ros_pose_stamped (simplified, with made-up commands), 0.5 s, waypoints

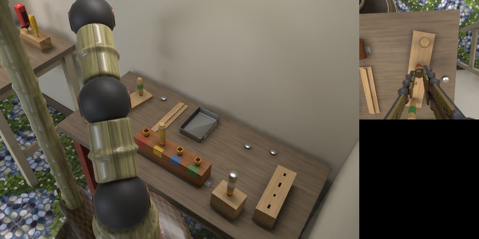R 350 635 931, 0 0 -100, -25 97 0, 18. Camera -124 -368 1871, 46 53 -72, 76 -65 1
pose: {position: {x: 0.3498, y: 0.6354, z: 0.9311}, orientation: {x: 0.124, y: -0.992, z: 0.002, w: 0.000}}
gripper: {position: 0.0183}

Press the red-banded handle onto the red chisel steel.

pose: {position: {x: 0.3498, y: 0.6316, z: 0.9843}, orientation: {x: 0.124, y: -0.992, z: 0.001, w: 0.000}}
gripper: {position: 0.0004}
